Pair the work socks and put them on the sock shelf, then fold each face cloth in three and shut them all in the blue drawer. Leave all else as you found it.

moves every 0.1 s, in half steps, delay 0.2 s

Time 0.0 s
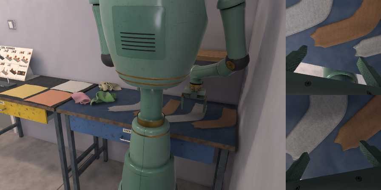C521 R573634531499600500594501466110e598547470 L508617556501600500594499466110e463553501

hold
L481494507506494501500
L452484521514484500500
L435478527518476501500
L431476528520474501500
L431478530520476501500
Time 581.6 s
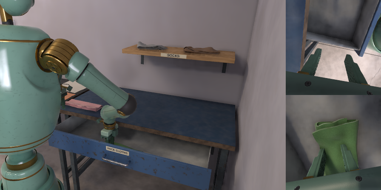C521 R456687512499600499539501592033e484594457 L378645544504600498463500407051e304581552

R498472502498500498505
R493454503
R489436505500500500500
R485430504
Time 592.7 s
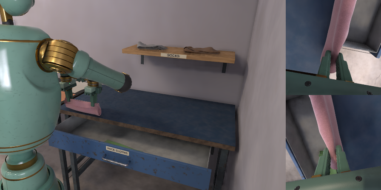C521 R428636545495600502538500593014e478580487 L387637563505600498461500408013e313575556

R514502441498498500506 L512502443500498502500
R508518443 L506518442
R503534450 L502532446
R501540466 L499538464
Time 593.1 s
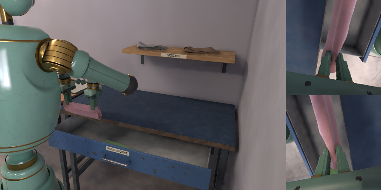C521 R432636530496600501536501593014e485580479 L390637548505600498463500407013e316576556

R499538482 L498538484
R497536492 L497536492
R497536493 L497534492
R497534495 L497534493
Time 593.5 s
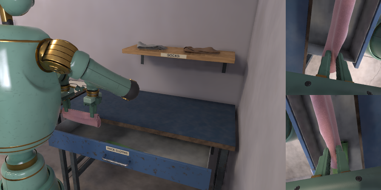C521 R432644523496600500536501593014e486584472 L390645540504600498463500407013e317581553

R498534498 L500534498
R500532498 L500534500
R500532498 L498530500
R500518498 L498518500
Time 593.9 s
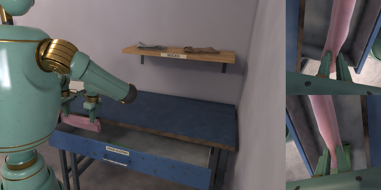C521 R431652522496600500536501593014e484588471 L390653539504600498463500407013e317586550

R500506498
hold
hold
R500498500
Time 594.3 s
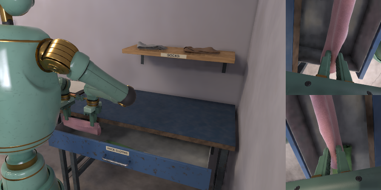C521 R431657522496600500536501593014e483590470 L390657539505600498463500407013e317588549

hold
R500498500 L498500500
R500498502
hold
hold
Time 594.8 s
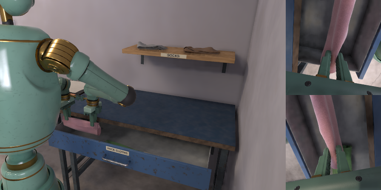C521 R431657522496600500536501593014e483590470 L390657539505600498463500407013e317588549

hold
R498516498 L498518500
R499536496 L498536500
R499542496 L500542500
R499542496502502500500 L500540500
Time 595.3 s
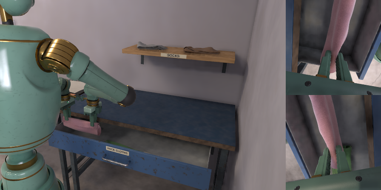C521 R431657522496600500536501593014e482590470 L390657539505600498463500407013e317589548

R498542498 L498540498500500498500
R500540500 L499540496
R500536502 L498536498
R500532500 L498530500
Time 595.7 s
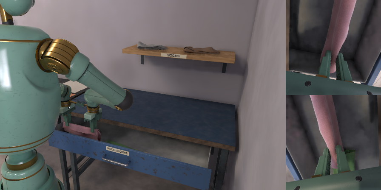C521 R431668521495600501537501593014e479594468 L389668539505600497463499407013e318593545

R500528500 L500528498
R500526500 L500526500
R498520500 L500520502
R500512502 L501514504
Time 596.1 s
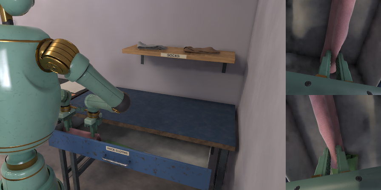C521 R431675522495600501537501593014e477597468 L389675539505600497463499407013e319596542

R502508502 L501510506
R502510502 L501510506
R500510502 L501510504
R500508502 L501508504
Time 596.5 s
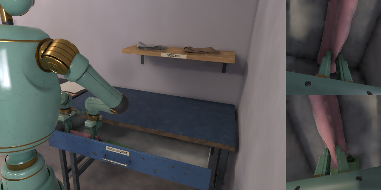C521 R431679522495600501537501593014e475598468 L390679540505600497463500407013e320597541

R500504500
hold
L500500500
hold
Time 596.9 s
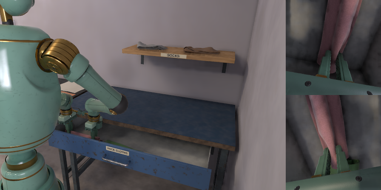C521 R431681522495600501537501593014e474599468 L390681541505600498463500407013e321597540

hold
R500504500 L498504498
R500508498 L498508498
R498510498 L498510498
R500510498500500500514 L498512498500500500514
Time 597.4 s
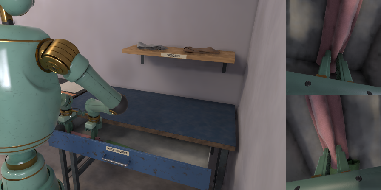C521 R431682522495600501537501593014e474599468 L390682541505600498463500407013e321598540

R500506498 L498508498500500500503
R498500498500500500505
R498498498500500500496 L500498500500500500505
R498500498500500500490 L500498500
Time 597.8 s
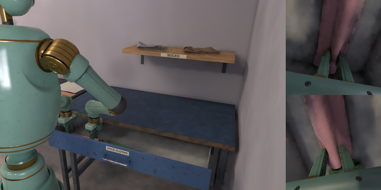C521 R431684522495600501537501593025e473600468 L390684540505600497463499407016e321599539

R500500498502500500496
R500500498500500500507 L500498498
hold
hold
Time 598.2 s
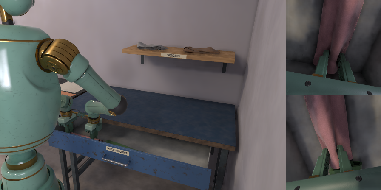C521 R431684522495600501537501593021e473600468 L390684540505600497463499407021e321599539

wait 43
R500498500502500500505 L500500500500500500504
hold
hold
hold
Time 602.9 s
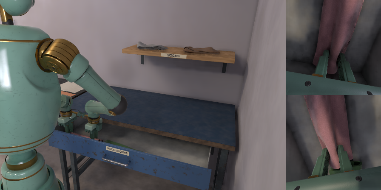C521 R431683522495600501537501593026e473600468 L390684540505600497463499407025e321599539

hold
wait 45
R498500498500500500504 L498498498500500500505
hold
hold
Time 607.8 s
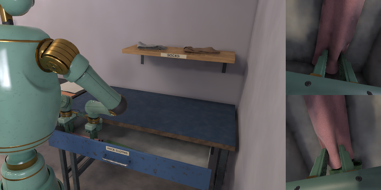C521 R431683522495600502537500593026e473600468 L390684540505600497463499407025e321599539

L500500500
hold
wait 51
R500502498 L500504500
R500506498498498498500 L500508500
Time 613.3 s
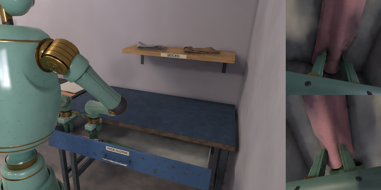C521 R431684521495600501537500593030e473600468 L390684540505600497463499407030e321599539

R498508498 L500508498
R498506500 L500508498502500500500
R498504498
hold
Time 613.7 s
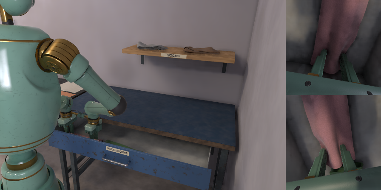C521 R431685521496600501536501593030e473600468 L390686540505600497463499407030e322599538

hold
R502500500500500500497 L500500500500500500497
hold
R500500500500500500497 L500498500500500500497
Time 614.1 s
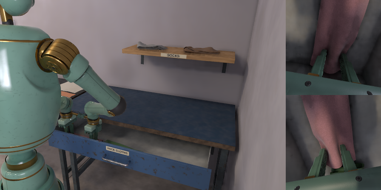C521 R430685521496600501536501593030e472601468 L390686540505600498463500407030e322599538

L500498500
R500498498500500500497 L500500500500500500497
hold
R500500500500500500497 L500498498500500500497
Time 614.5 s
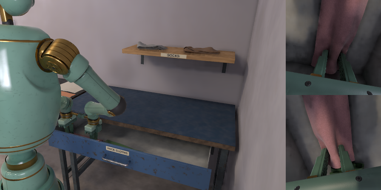C521 R431685521496600501536501593021e472601468 L390686540505600498463500407021e322599538

L500498500
R500498500500500500497 L500500500500500500497
L500500500
R500500500500500500497 L500500500500500500497
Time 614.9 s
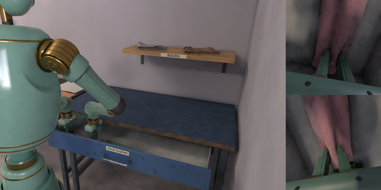C521 R431685521496600500536501593016e472601468 L390686540505600498463500407016e322599538

hold
R500500498500500500497 L500498500500500500497
hold
R500498500500500500497 L500500500500500500497
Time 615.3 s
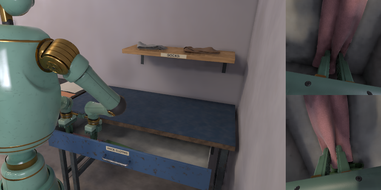C521 R431685521496600500536501593014e472600468 L390686540505600498463500407014e322599538

R498498500 L498500498
R498500500500500500497 L498500498500500500497
hold
hold
hold
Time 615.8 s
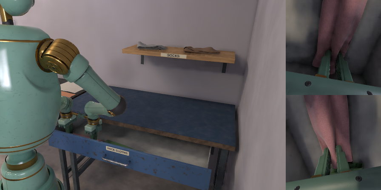C521 R431685521496600500536501593014e472601468 L390686540505600498463500407014e322599538

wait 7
R500492500502500498500 L500492500502500498500
R502482500504500499500 L500482500504500499500
R502478500504500499500 L500480500504500499500
R500480502504500499500 L500482502504500499500
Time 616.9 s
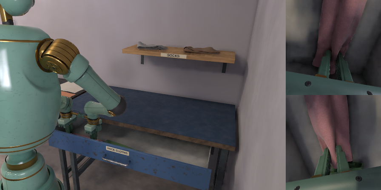C521 R431684521496600501536500593014e473600468 L390685540505600499463501407014e322599538

R500482502504500499500 L500482502504500499500
R500484500504500499500 L500484502504500499500
R500490500 L500490500
hold
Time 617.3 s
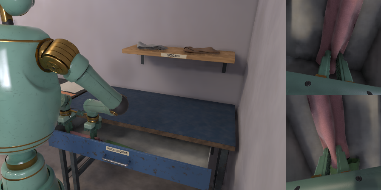C521 R431680521498600505536496593014e475599467 L390681540506600502463504407014e320598540

hold
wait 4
R498500498
hold
hold
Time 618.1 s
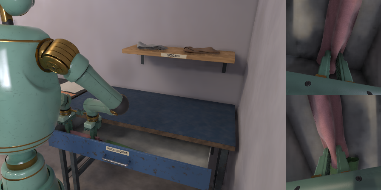C521 R431679522498600505536496593014e475599466 L390680540507600503463505407014e319598540

hold
R503500505504500499500 L501500504504500499500
R505502509508500497500 L503500507509500495500
R505502511510502497500 L503500507511500495500
R505502511511502495500 L503500508513500496500
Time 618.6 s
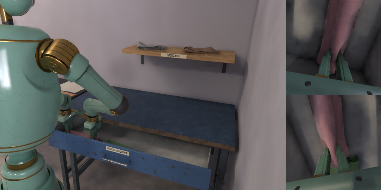C521 R431680522498600507536494593014e475599466 L390680541507600504463506407014e319598540

R505502511511500495500 L503500508511500495500
R505502511510500497500 L503502508511500495500
R505502509510500497500 L503502508511500495500
R503502508511500495500 L505504509509500495500
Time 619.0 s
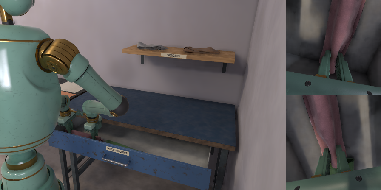C521 R432680524501599513537487592014e475600465 L391680542510599511463514408014e318599539

R503504508509500495500 L505504509508500497500
R503504508508500497500 L505504509508500497500
R503504507508500497500 L505504509508500497500
R503504507508500497500 L503504508508500497500
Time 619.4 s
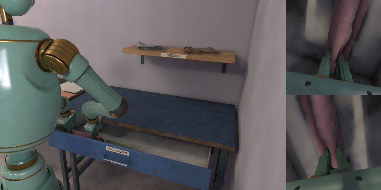C521 R433681526503598521536479591014e475600464 L392681545513597519464523410014e318600538

R501506504507500497500 L501506506507500497500
R500508502 L501508506
R499508504502500498500 L501508504502500498500
R499506504 L502506502502500498500
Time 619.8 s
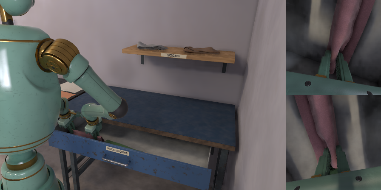C521 R434683528506596527535473589014e474601463 L392683547515596525465529411014e318600537

R500504502502500500500 L500504502
L500500502502500500500
hold
L500500498
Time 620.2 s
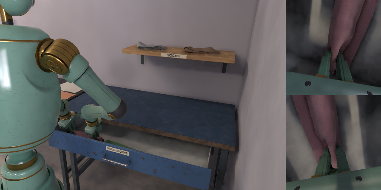C521 R433684529506596528535471589014e473602463 L393684548516595526465530411014e319601537

R500500498500500500505 L500500498500500500505
R501500496498500502500 L498502498496500501500
R499502496494500501500 L496502497494500501500
R499504496494500501500 L497504495494500501500
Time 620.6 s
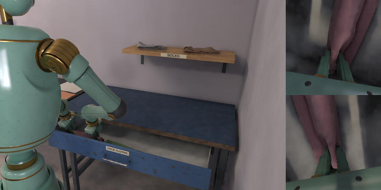C521 R434684529506596528535471589016e473602463 L393684548516595526465531412019e319601537

R497504495493500503514 L497504495493500503514
R499500494493500503500 L499502496493500503500
R499498494493500503500 L499500494493500503500
R499500494492500503500 L497500493493500503500
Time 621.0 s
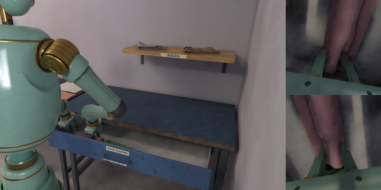C521 R433685528504597524536476590033e473602464 L392685547514597522464526410033e319601537

R497500493492500503500 L497500495493500503500
R497500495493500503500 L497500495492500503500
R497500495494500501513 L497500495492500503513
R499498494494500501500 L497500495493500503500
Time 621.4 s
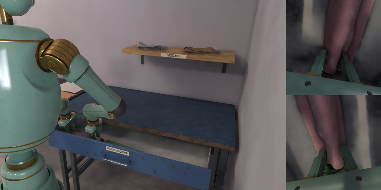C521 R433685527502598519536481591033e473601465 L392685546512598517464521409033e320600537

R499498494493500503500 L497498493496500501500
R497500495493500503500 L497498493496500501500
R497500495496500501500 L499498496493500503500
R499500496496500501500 L499498496493500503500
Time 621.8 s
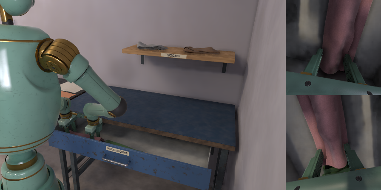C521 R433685525500599514536487592046e473601466 L391685545511599512463515408046e320600538

R499500496493500503500 L499498496496500501500
hold
hold
R500488500500500500504 L500490500498500502504
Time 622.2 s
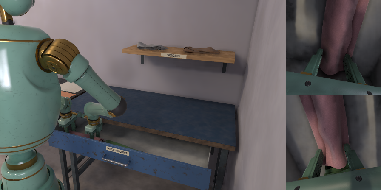C521 R432685524499600509537492593046e473601467 L391685544509599508463510408046e321599538

R502478500 L500482498
R502476500 L500478498
R500474500 L503474496
R499458496498498500500 L505460495498500502500
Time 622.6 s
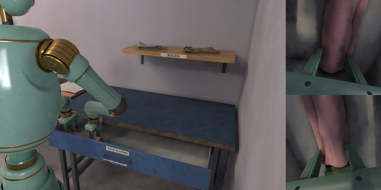C521 R432683524498600509537492593050e474600467 L391683544508599507463509408050e320599539

R499442492496498501500 L506444489493500503500e501476522
R497438492493500503500 L506436487492500503500
R499438494493500503505 L506436487491500505505
R503440492496500501500 L508438489493500503500
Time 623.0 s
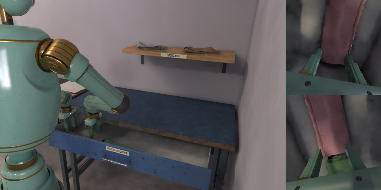C521 R432674524498600508536493593050e478597466 L392674542507600505463507407050e320595542

R511440492 L510440489498500502497
R514442490498500500497 L508444489
R512448490 L507448491
R507468495 L505468497
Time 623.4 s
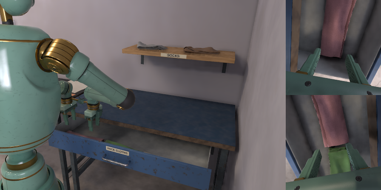C521 R433660522497600505536496593055e483591467 L393661540506600501463503407051e320590547

R500488498
hold
hold
hold
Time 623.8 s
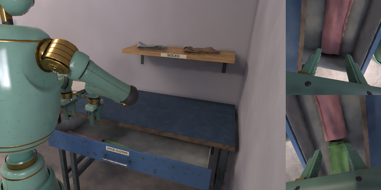C521 R434653521497600505536497593052e486588467 L394654539505600500463502407051e321587549

hold
R517496478505500497497 L500486498500500498515
R535492456509500495500 L498474498502498498500
R538490449511502495497 L497468495502498498500
R538490449511502495500 L497468495
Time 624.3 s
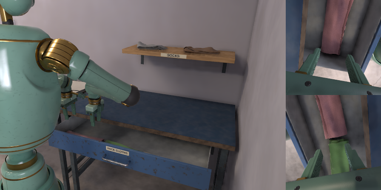C521 R437652518498600507536494593049e487587465 L394652539506600501463503407066e321587549

R537490451511500495500 L496468497502498498500
R537492451511500494497 L499470496503498496500
R533498440511500492500 L498470498
R528506431513500492497 L496472497502500498540
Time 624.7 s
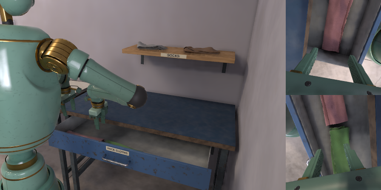C521 R446650507502599515536485592043e495583450 L394645538508600503465505407066e320584551

R525508427515502492500 L494476497502498498540
R525506425516502490497 L495478495502498498529
R525508425516500490500 L495480495
R524512429515500492497 L495482495500500498500
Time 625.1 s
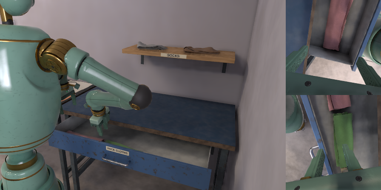C521 R452651492508596526536473589037e499576434 L393639537509599504466507406106e318581553

R518524442515500494500 L495480495503500496500
R511538455513500494497 L495480495
R508546457511500494500 L495480495502498498500
R510546457511500495497 L495480495
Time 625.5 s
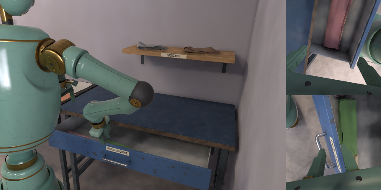C521 R457656477514592537534461585031e500568421 L392635536512599506466510406110e317578554

R508546457513500496500 L495480495500500498500
R507546463511500495500 L497482495502498498500
R505538482508500497500 L497482495502498498500
R506532503506500499500 L495480495502500498500
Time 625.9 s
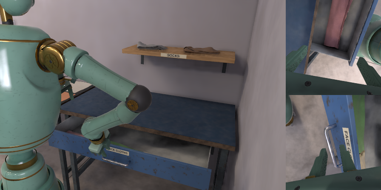C521 R459666468517588545533452582028e498571416 L391630535513599507467511406110e316576556

R506530513504500499500 L495480495502500498500
R506526515502500498503 L495482495502498498500
R503514510502500498500
R502504502500500498497 L498496500
